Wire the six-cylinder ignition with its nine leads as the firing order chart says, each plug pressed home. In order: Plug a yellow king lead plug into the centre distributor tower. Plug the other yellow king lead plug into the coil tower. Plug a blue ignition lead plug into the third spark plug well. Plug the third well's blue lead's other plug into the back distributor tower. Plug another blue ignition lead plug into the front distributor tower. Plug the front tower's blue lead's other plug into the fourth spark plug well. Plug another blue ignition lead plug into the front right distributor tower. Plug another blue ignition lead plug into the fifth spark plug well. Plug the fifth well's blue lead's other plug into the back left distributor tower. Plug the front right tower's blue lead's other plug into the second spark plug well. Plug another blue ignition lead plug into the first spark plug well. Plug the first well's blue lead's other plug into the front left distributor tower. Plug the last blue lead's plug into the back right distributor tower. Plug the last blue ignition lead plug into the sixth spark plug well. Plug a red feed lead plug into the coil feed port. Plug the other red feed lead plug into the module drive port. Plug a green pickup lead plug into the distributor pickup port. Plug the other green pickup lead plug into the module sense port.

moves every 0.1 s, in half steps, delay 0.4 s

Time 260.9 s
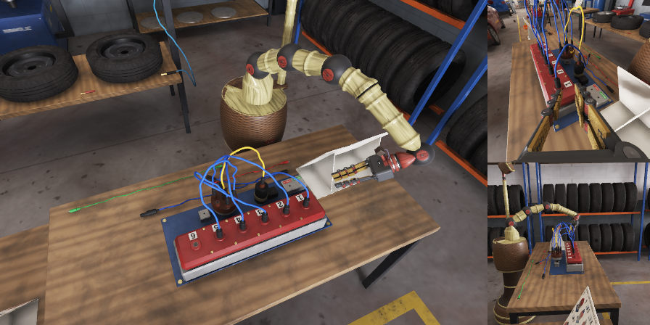C548 R599705419418557503504501600028e590631493

R410464561490562482500
R409468560489560483500
R410472558490560486500
R408474557488558490500
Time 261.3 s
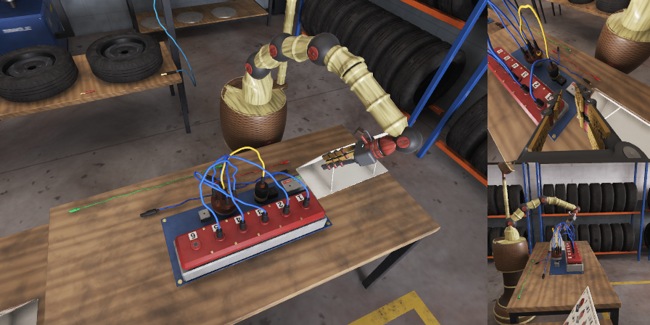C548 R586694431438573531545501589028e573612494

R407478554487558491500
R406482553487558491500
R405486550485560493500
R405490548486560496500
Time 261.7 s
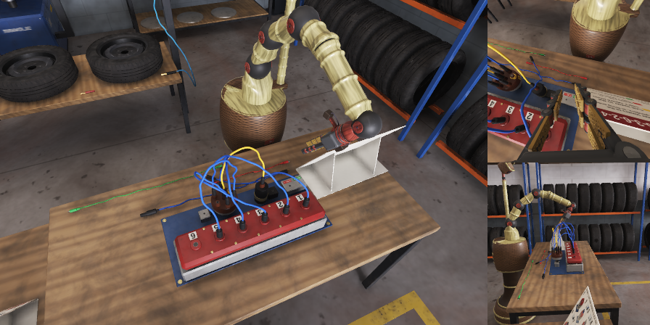C548 R569688443464582545578500563028e553594503

R404494545485560497500
R400502540486562500500
R397510538486564503500
R396520532487566506500
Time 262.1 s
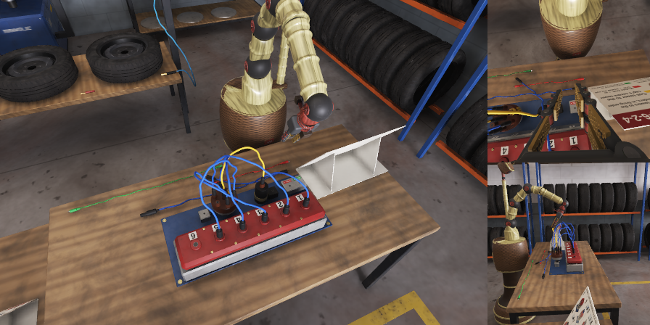C548 R550685454488588546597499526028e535582516

R397528526487566506500
R398542517490564505500
R401552509493562507500
R404562504495562508500
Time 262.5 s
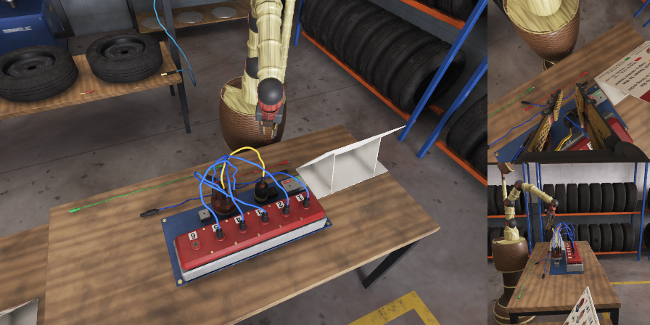C548 R529686462508592537598499481028e523575531

R407564499493562510500
R409568500493562510500
R410570499495562511500
R413574498494562513500
